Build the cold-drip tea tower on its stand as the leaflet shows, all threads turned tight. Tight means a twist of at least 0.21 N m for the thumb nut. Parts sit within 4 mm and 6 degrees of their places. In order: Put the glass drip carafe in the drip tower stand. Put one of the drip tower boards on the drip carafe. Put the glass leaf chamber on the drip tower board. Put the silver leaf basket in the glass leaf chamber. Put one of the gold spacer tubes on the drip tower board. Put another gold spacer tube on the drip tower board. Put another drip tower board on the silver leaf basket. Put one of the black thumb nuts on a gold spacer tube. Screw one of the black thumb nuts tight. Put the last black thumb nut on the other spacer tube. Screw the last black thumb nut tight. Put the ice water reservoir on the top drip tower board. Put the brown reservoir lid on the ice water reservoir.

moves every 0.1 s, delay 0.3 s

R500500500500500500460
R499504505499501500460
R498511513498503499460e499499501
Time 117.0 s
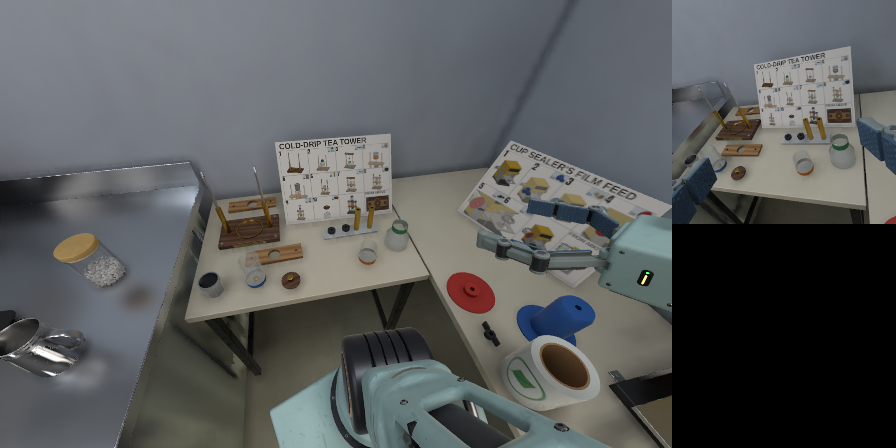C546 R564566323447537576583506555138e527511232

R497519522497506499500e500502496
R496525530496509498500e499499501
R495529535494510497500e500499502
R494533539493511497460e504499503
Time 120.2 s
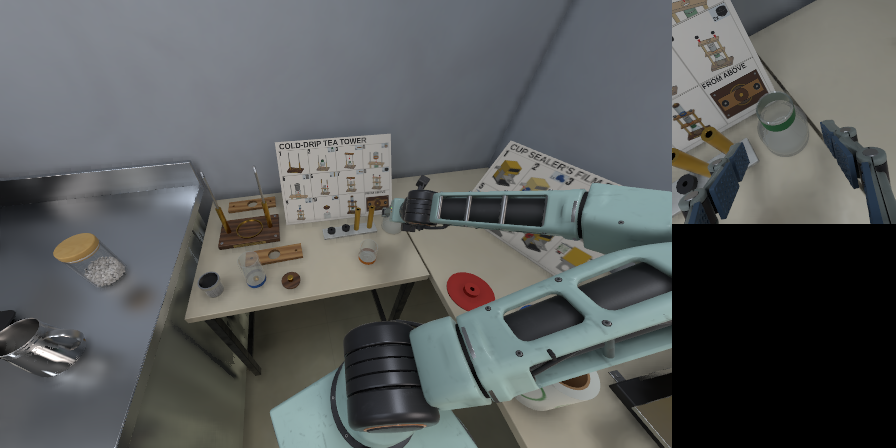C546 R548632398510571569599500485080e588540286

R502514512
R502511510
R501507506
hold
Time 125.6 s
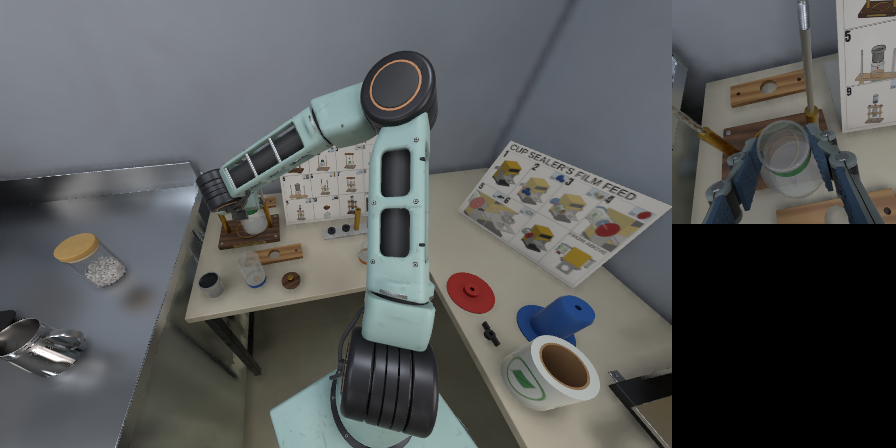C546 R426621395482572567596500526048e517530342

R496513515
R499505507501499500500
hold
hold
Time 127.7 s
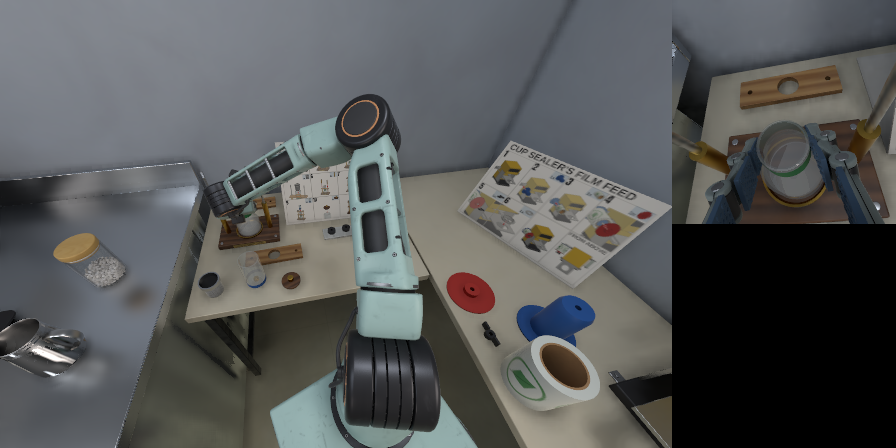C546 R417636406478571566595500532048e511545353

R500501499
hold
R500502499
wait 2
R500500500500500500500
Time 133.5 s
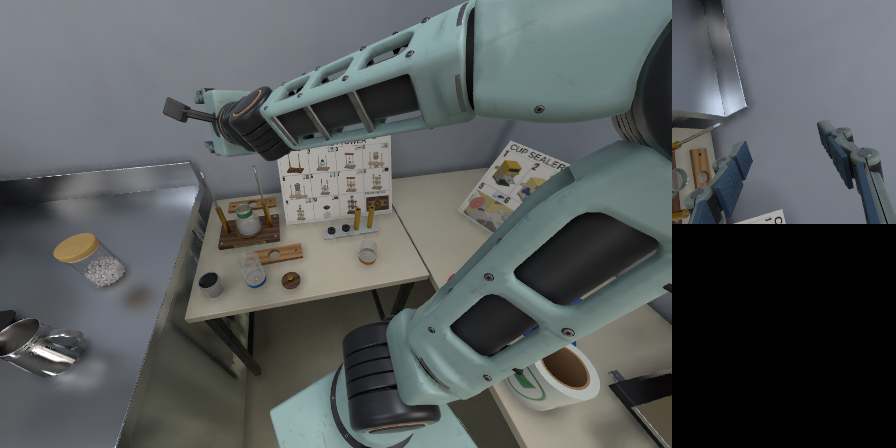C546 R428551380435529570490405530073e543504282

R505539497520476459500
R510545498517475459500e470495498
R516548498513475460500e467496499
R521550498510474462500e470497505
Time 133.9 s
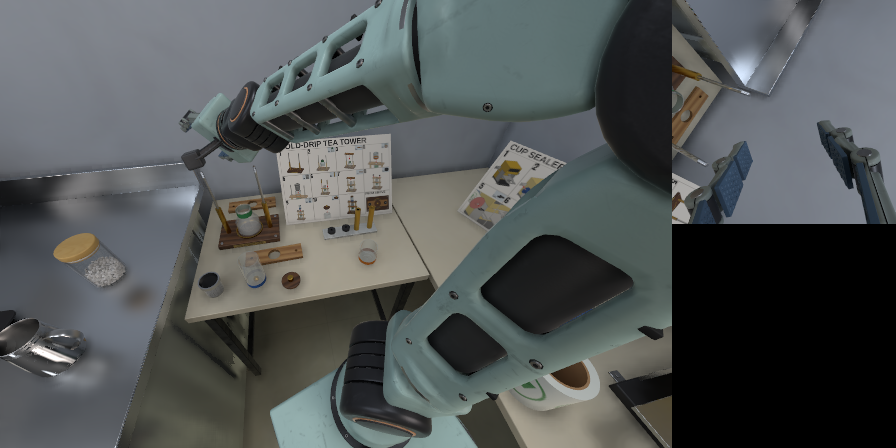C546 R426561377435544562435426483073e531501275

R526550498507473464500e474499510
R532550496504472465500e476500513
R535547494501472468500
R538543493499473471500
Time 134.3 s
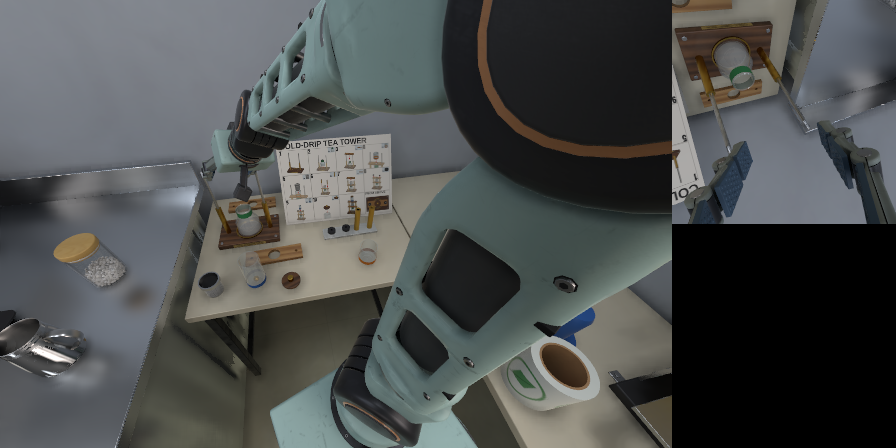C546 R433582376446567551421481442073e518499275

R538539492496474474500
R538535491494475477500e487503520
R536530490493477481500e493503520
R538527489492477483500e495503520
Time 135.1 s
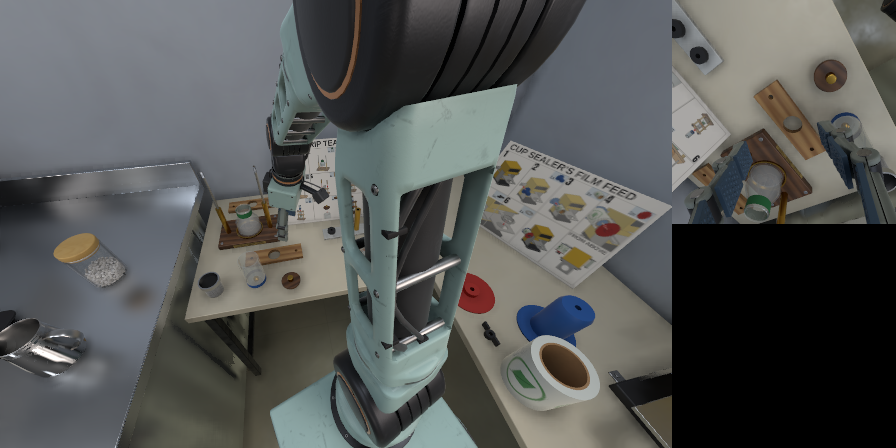C546 R464617370484597517491516402073e505501290

R516508494494490495500
R512506495496493496500
R508503497498496498500
R504501498499498499500
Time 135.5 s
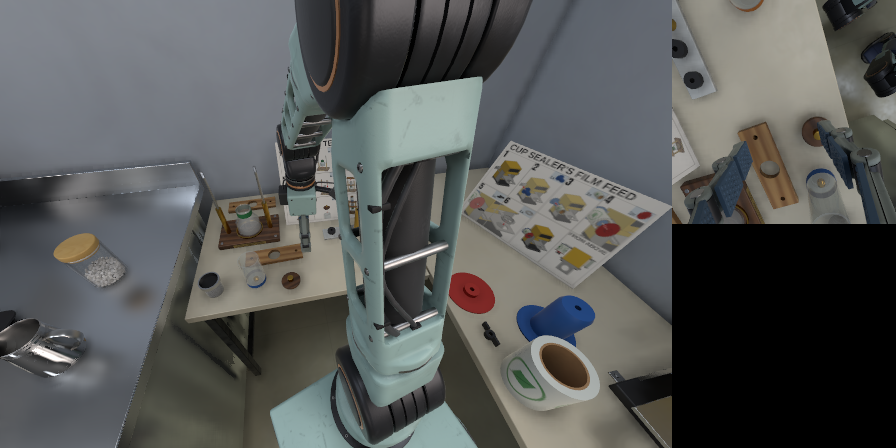C546 R475623366496600505516505401073e505502296

hold
hold
hold
hold
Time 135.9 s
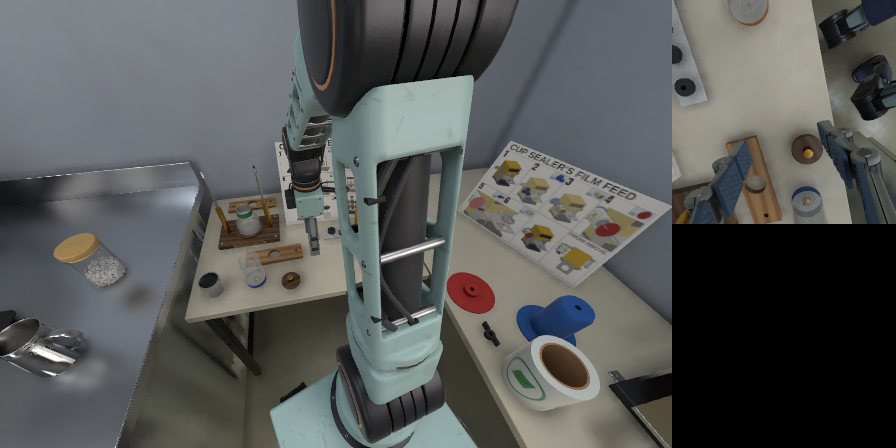C546 R479624365500600500524500403073e504503298

B503502500
B510508500
B520516500
B529524500
B536529500
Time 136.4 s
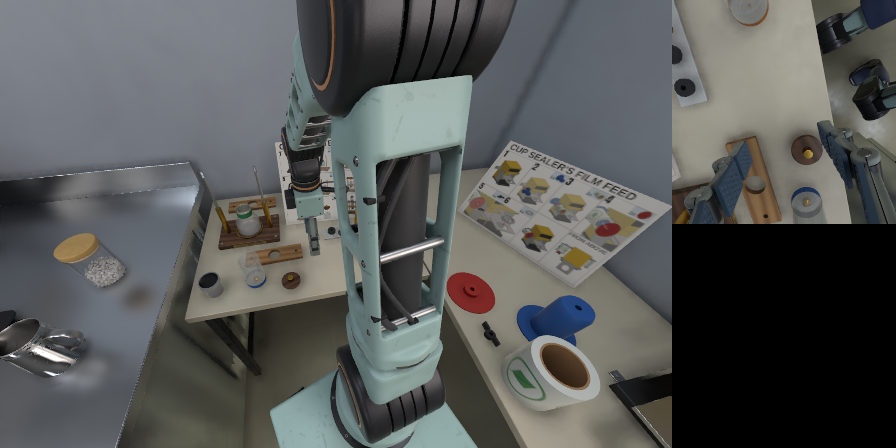C546 R479624365500600500524500403073e504503298

B538531500
B539531500
B536528500
R500500500 B530524500
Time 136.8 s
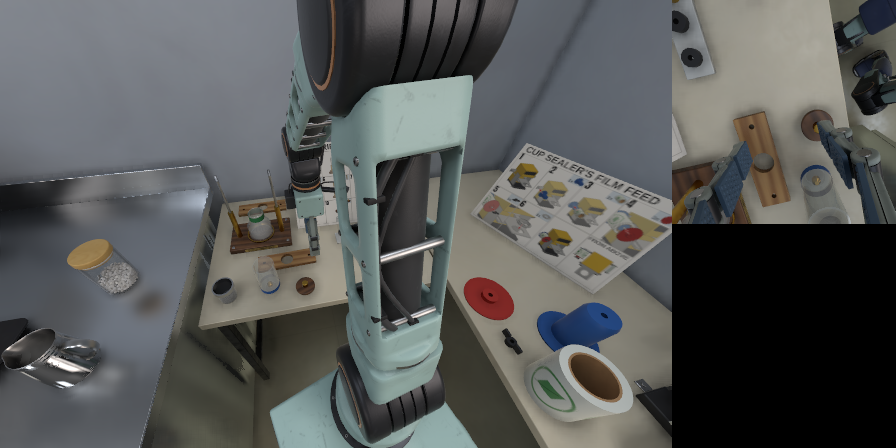C546 R479624365500600500524500403073e504503298

B522518500
B512510500
hold
hold
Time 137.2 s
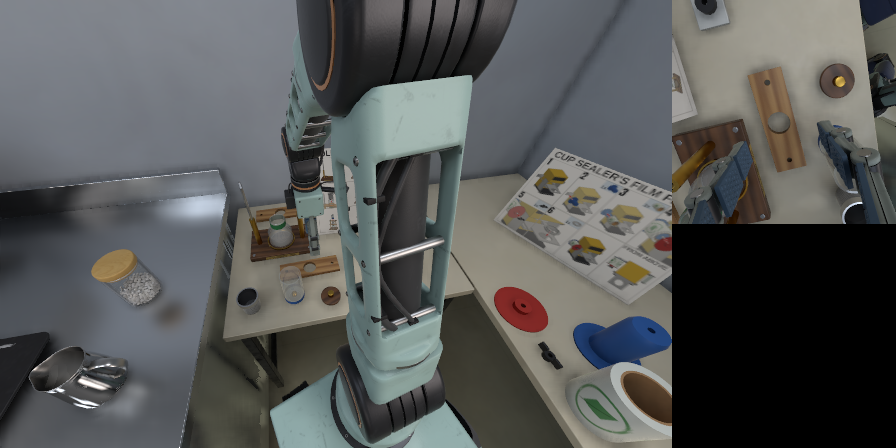C546 R479625365500600500524500403073e504503297

hold
hold
hold
R500510500500500500504
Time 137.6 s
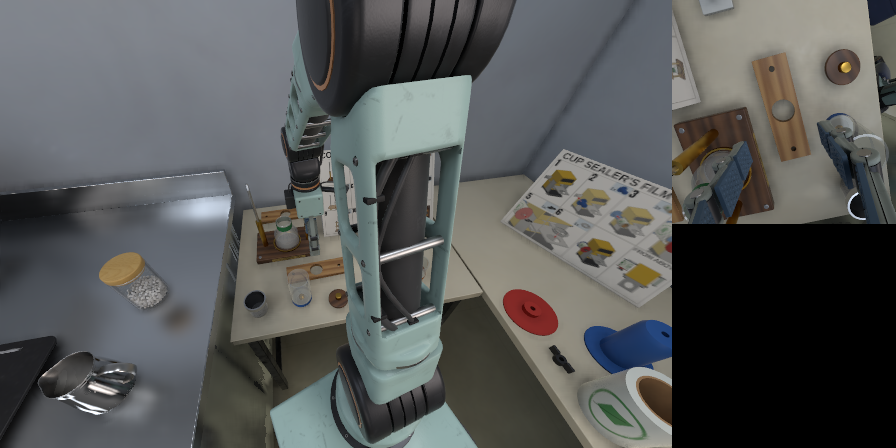C546 R479624365500600500524500403073e504503298

R500522500
R500534500
R501538500
R501534499
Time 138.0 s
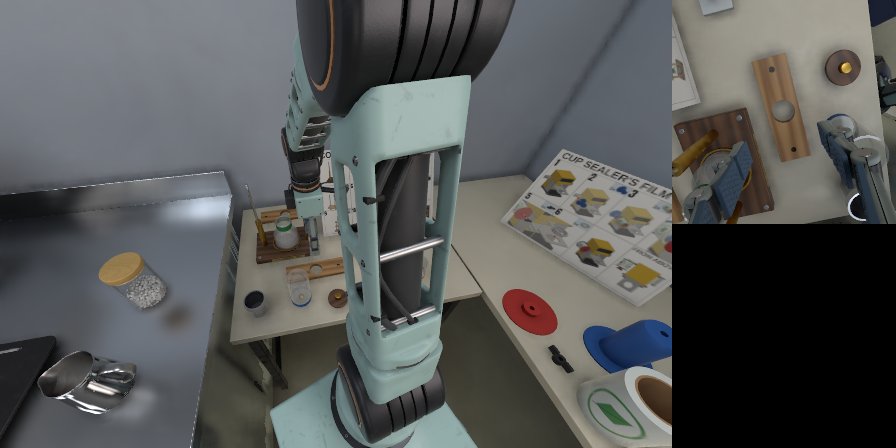C546 R479626365500600500524500403074e504503299

R500524500
R500513500
hold
hold
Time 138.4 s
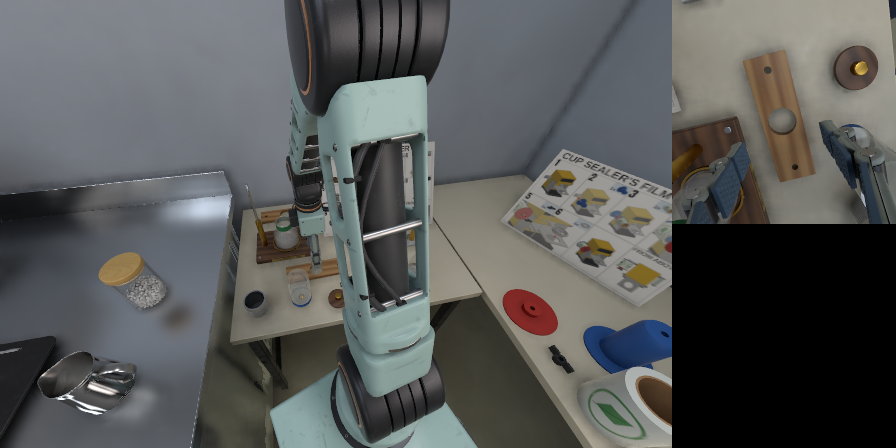C546 R479641365500600500524500403077e500507308

hold
R500508500
R500518501
R500524501
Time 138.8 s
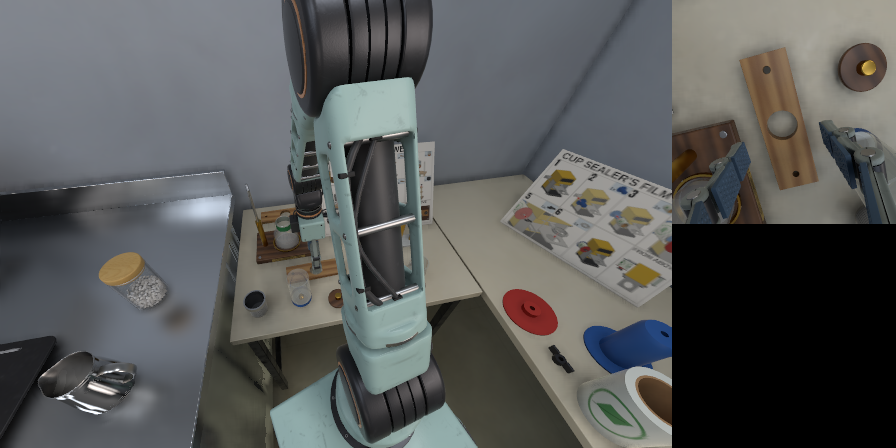C546 R479644365500600500524500403077e500508310

R500524501
R500522500500501500500
R500518500
R500512500
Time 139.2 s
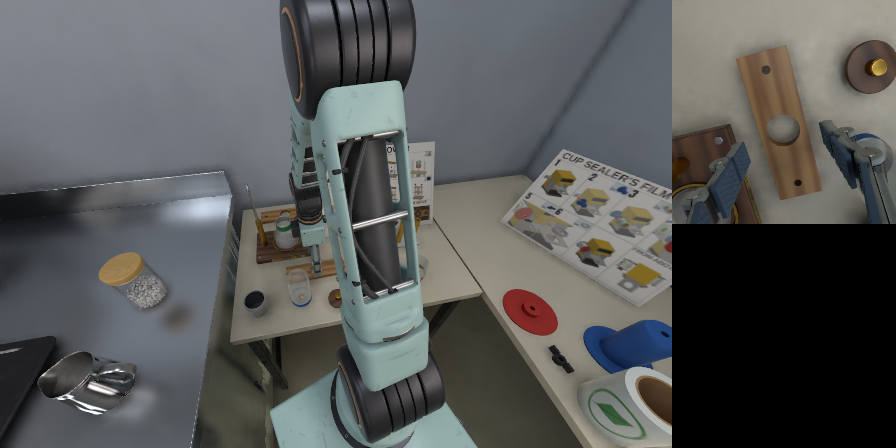C546 R479651365500600500524500403077e498511315

R500507500
hold
hold
hold
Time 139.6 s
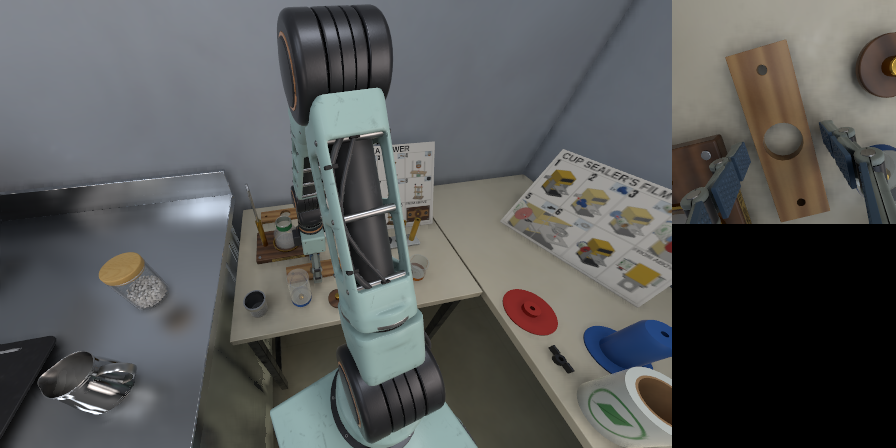C546 R479659365500600500523500403077e496514321

hold
R500500501500500500468
hold
R500500500
hold
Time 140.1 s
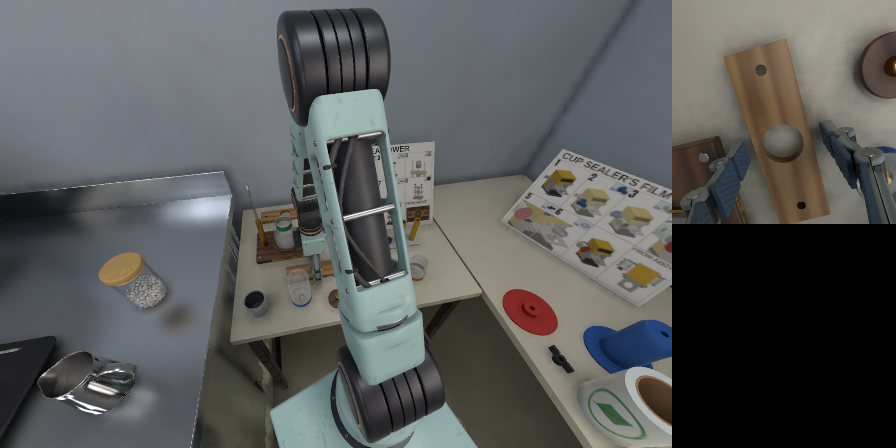C546 R479660365500600500523500403077e496515322

hold
hold
R500498500
R500489500
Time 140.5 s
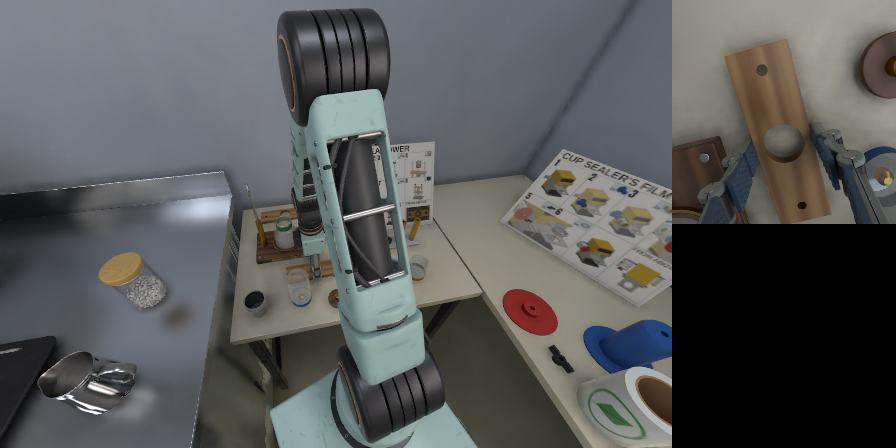C546 R479660365500600500523500403057e496515322

R499478501
R494466503500500501500
R489457506
R486453508500501501500
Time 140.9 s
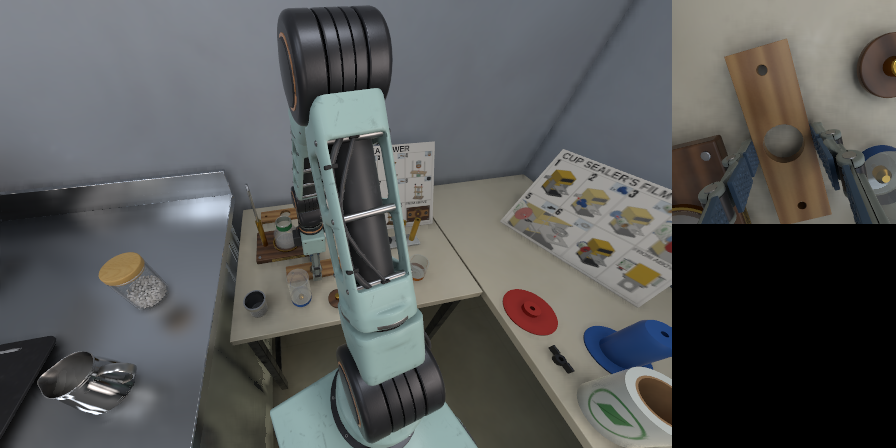C546 R479658365500600500523500403057e496514320

R483453510
R482452510501501501500
R482453510
R482452510500500501500
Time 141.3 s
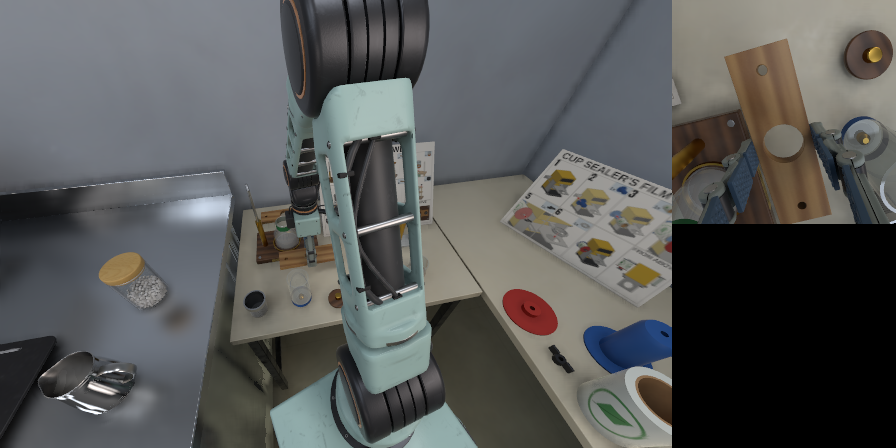C546 R475640367499600501522501402057e500508310

R482453510500500501500
R482452511501501501500
R482452510501501501500
R483453510
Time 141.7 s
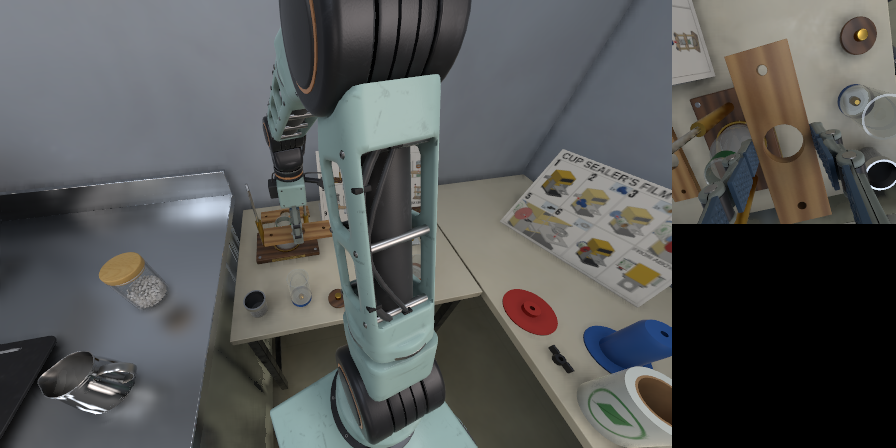C546 R467619372498600502521502402057e501504302

R484458509500500501500
R487466508
R491477505500501501500
R496488503
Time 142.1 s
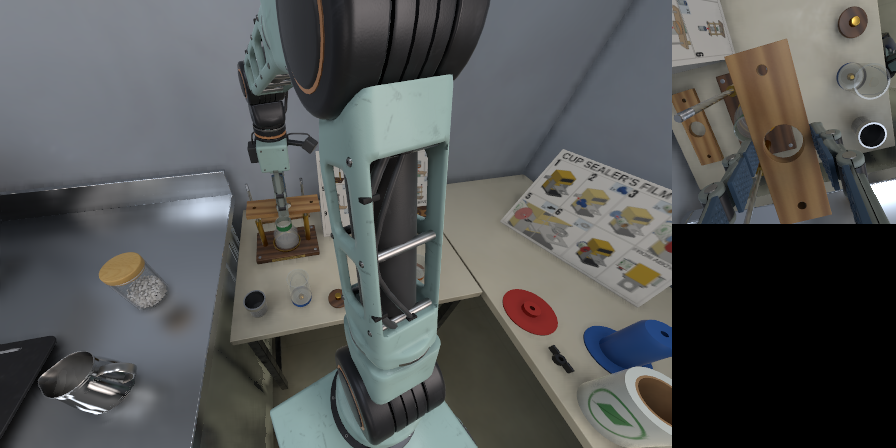C546 R459598376496600503520504402057e502503299

R499496501
hold
hold
R498501509
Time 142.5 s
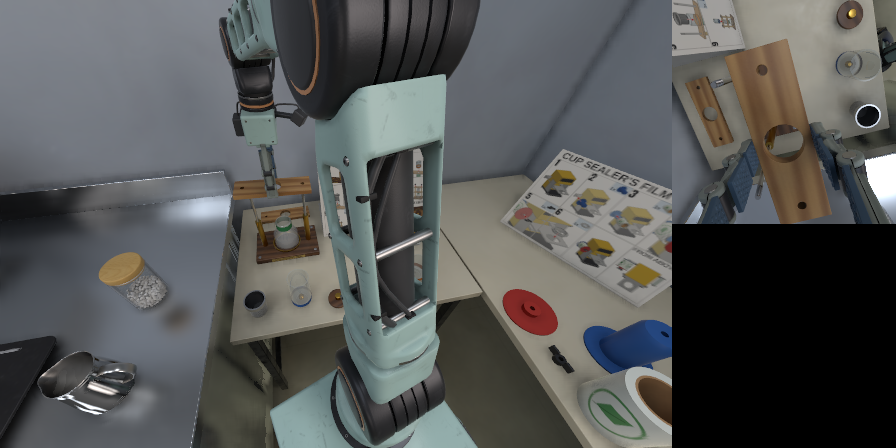C546 R455587378495600503519504402057e501504299

R496502519
R495503526501499500500
R495503527
R495503522501500500500
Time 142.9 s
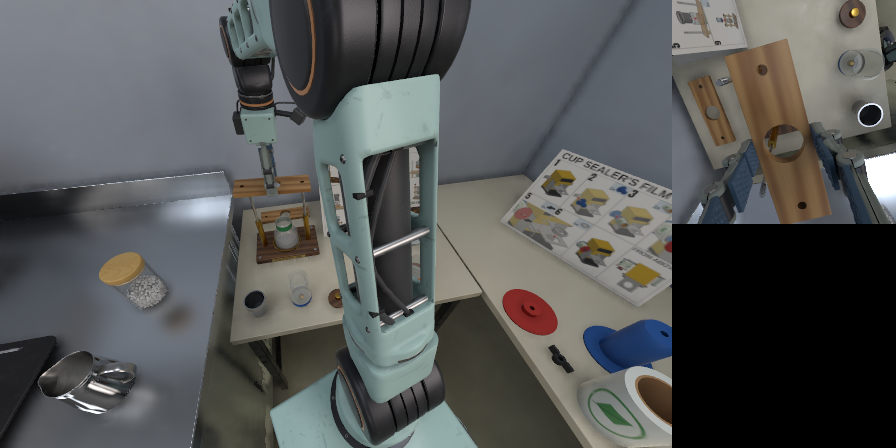C546 R454587381495600503519504402057e500504301

R497505515
hold
hold
R500499500
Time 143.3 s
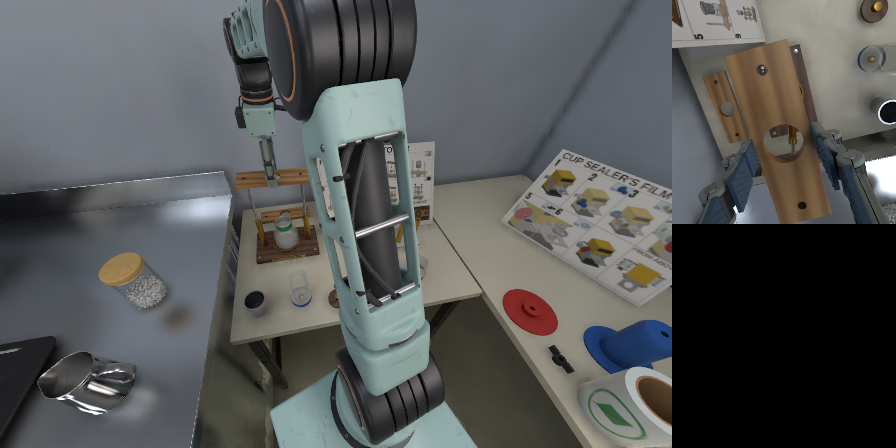C546 R452589390495600503520504402057e497508310

hold
hold
R499502500
R499504500
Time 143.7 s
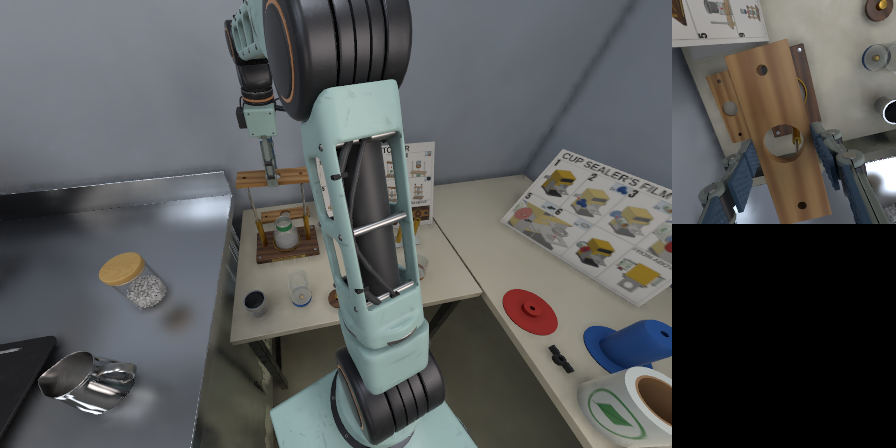C546 R452589392495600504520505402057e496509311

R500505500
R500499500
hold
hold
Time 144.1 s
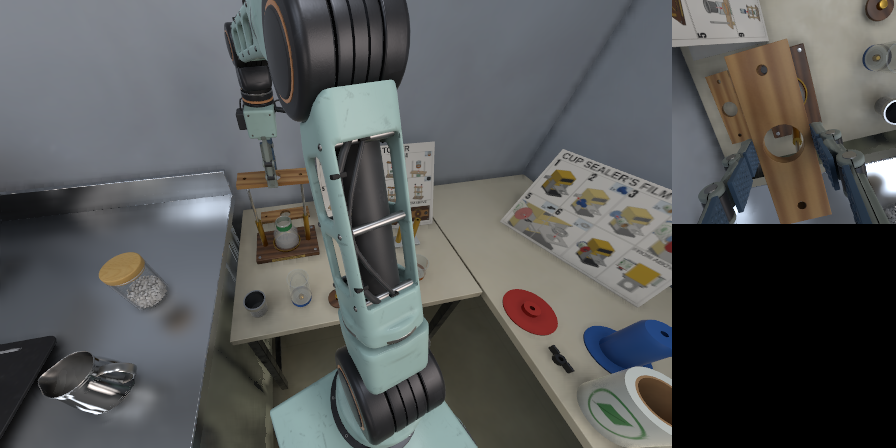C546 R452590392496600504520505402057e496509311

hold
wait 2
R500501499
R500502499
hold
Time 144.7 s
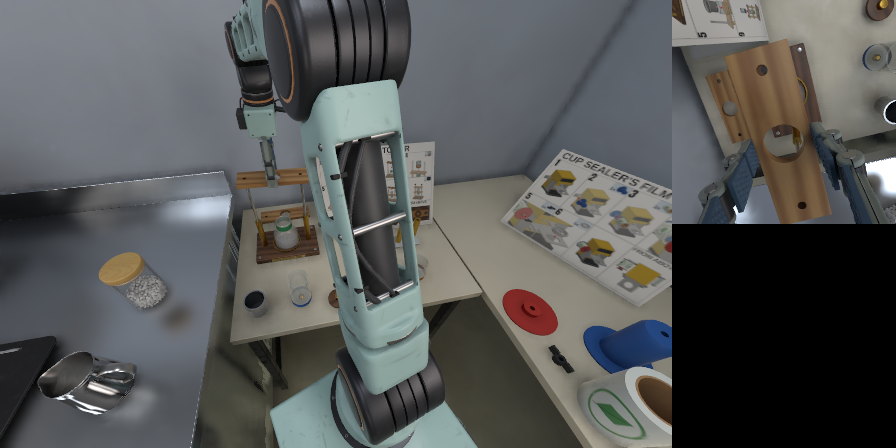C546 R452590392495600504520505402057e496509311

R500500499
R499500499
R499500498
hold
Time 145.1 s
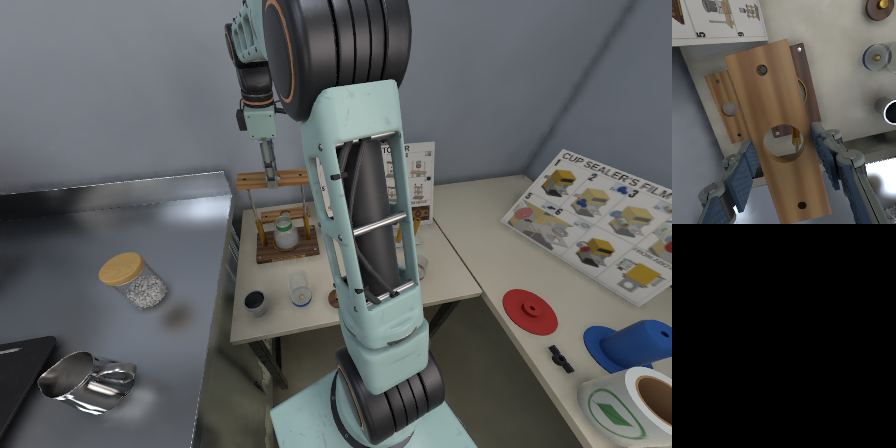C546 R452590391495600504520505402057e496509311

hold
hold
R499501500
R499502500
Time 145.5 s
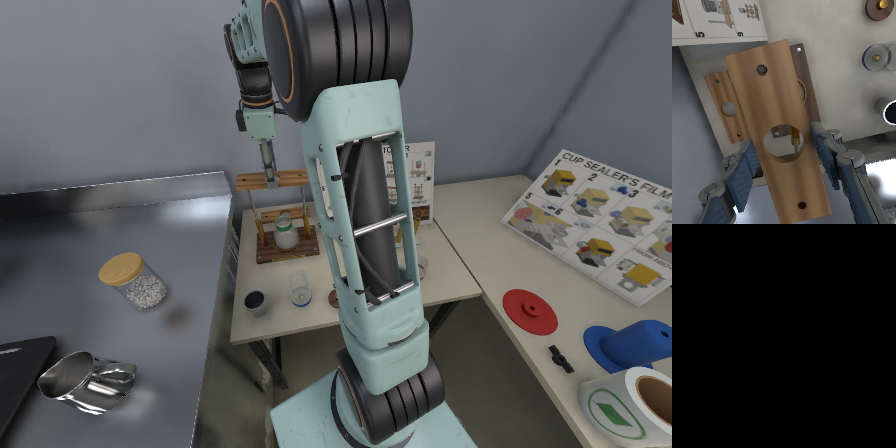C546 R452590391495600504520505402057e496509311

R499504500
R500505500
R500505500
R500504500501500500500
R500503500
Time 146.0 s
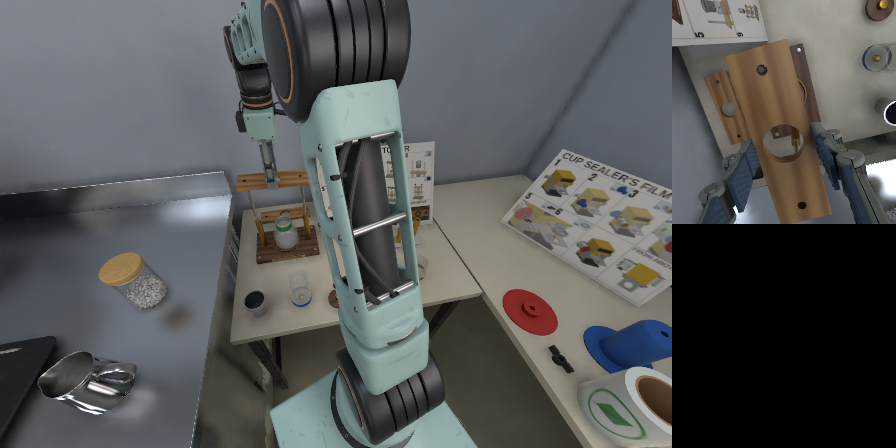C546 R452591391496600504520505402057e496509311

hold
hold
hold
R501505499
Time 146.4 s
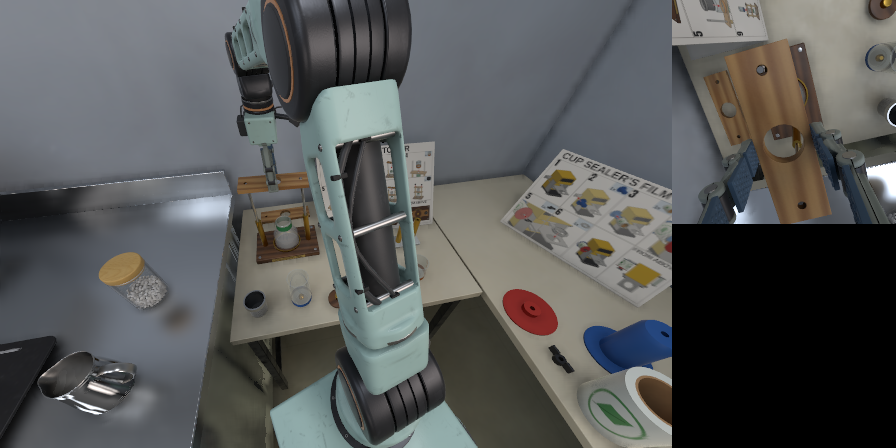C546 R452593391496600505520506402057e496509311

R502510498
R502514498
R501515498
R500522498498500498500
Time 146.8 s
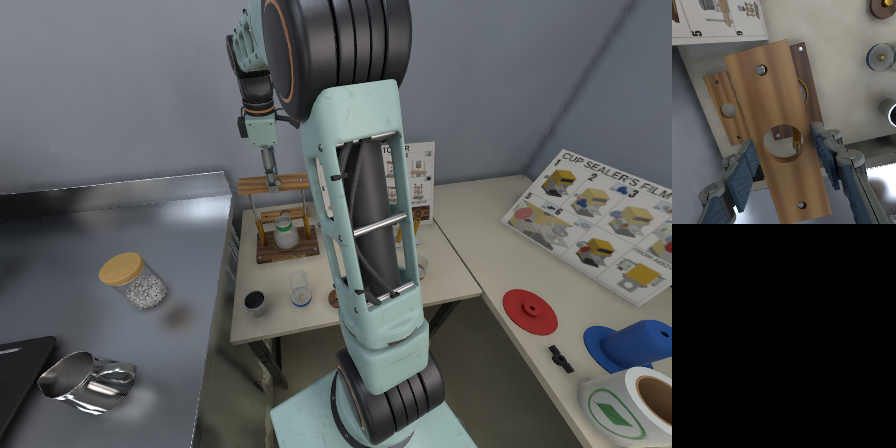C546 R452595391495600505520506402057e496509311

R499529499497500497500
R499537500496500496500
R498541500497500497500
R499539500499500498500
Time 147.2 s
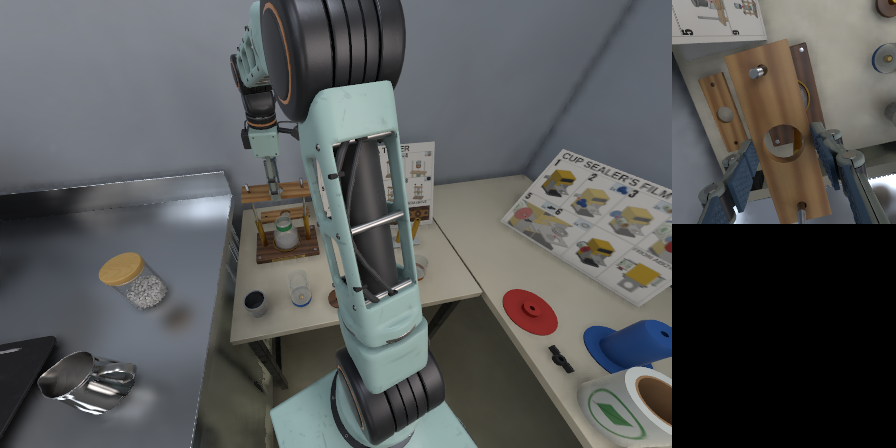C546 R452602391497600505520505402057e495509312

R500533499
R500522500
R500514500
R500511500
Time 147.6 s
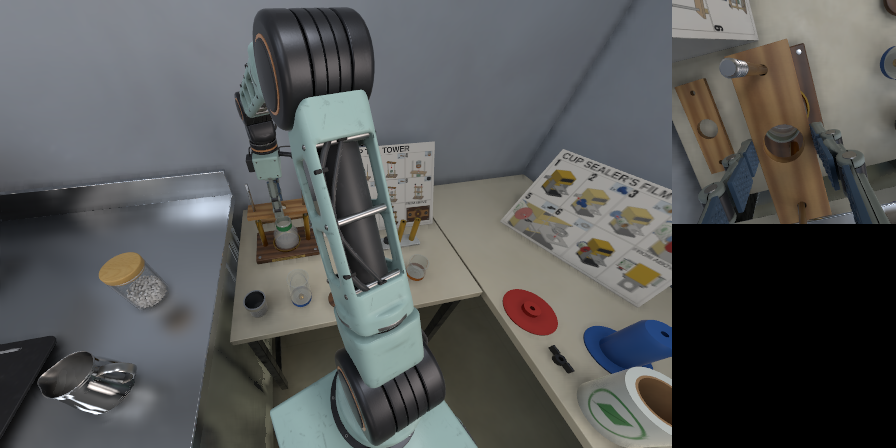C546 R452619391501600501520501402057e491514319

R500509500
R500505500
hold
hold
